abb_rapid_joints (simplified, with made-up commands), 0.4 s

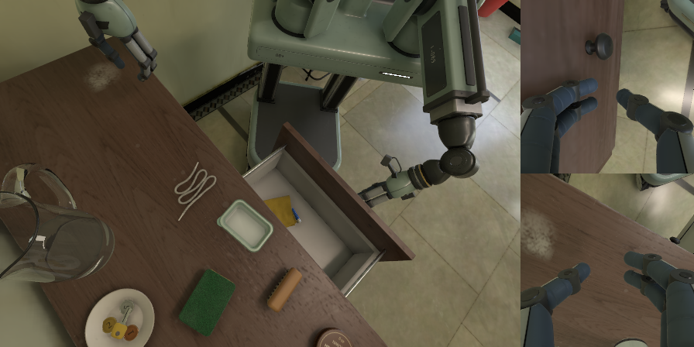R joints 50 110 85 1 -110 -125, 356 -529 335, 0 2 -100, 26 97 2, 36, tips 0 -27 146, 12 26 146, -12 26 146. L joints 4 78 13 34 -73 -61, 510 68 117, 15 -52 -84, -61 62 -50, 20, tips 0 19 145, 12 -18 147, -12 -18 147. Torso joints 477. Camera 726 -295 759, -37 10 -92, -7 99 14
T_ROB_R: MoveAbsJ [50.0,109.6,84.9,1.0,-110.5,-124.6], v10, fine, tool0;
T_ROB_R: g_MoveTo 36.2;
T_ROB_R: Set_thumb [0.0,-27.4,145.7];
T_ROB_R: Set_index [11.5,25.9,146.4];
T_ROB_R: Set_middle [-11.5,25.9,146.4];
T_ROB_L: MoveAbsJ [3.5,78.1,13.2,33.8,-73.1,-61.3], v10, fine, tool0;
T_ROB_L: g_MoveTo 19.5;
T_ROB_L: Set_thumb [0.0,18.6,145.4];
T_ROB_L: Set_index [11.5,-18.1,146.9];
T_ROB_L: Set_middle [-11.5,-17.9,146.9];
Set_torso [477.1];

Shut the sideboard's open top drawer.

T_ROB_R: MoveAbsJ [49.9,109.5,85.4,0.9,-110.4,-124.5], v10, fine, tool0;
T_ROB_R: g_MoveTo 36.3;
T_ROB_R: Set_thumb [0.0,-27.3,145.0];
T_ROB_R: Set_index [11.5,26.1,146.4];
T_ROB_R: Set_middle [-11.5,26.1,146.5];
T_ROB_L: MoveAbsJ [-0.9,78.9,45.2,33.3,-71.5,-57.0], v400, fine, tool0;
T_ROB_L: g_MoveTo 19.8;
T_ROB_L: Set_thumb [0.0,18.7,145.3];
T_ROB_L: Set_middle [-11.5,-17.9,147.0];
